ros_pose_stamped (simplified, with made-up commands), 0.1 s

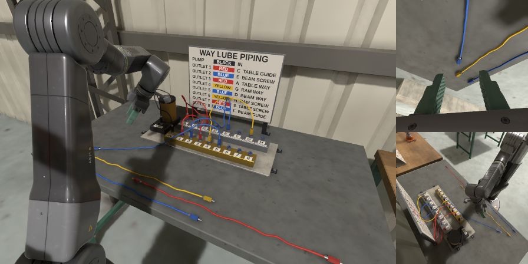R 528 286 968, -24 51 -82, -73 -66 -19, 44. Base. Camera 27 -307 1356, 74 42 -53, 49 -87 0
pose: {position: {x: 0.5278, y: 0.2859, z: 0.9681}, orientation: {x: -0.883, y: 0.363, z: 0.220, w: 0.199}}
gripper: {position: 0.0442}
base: {forward: 0.0000, left: 0.0000, turn_left: 0.000}

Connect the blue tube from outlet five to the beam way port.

pose: {position: {x: 0.5107, y: 0.3255, z: 0.9653}, orientation: {x: -0.843, y: 0.404, z: 0.279, w: 0.217}}
base: {forward: 0.0001, left: 0.0000, turn_left: 0.000}
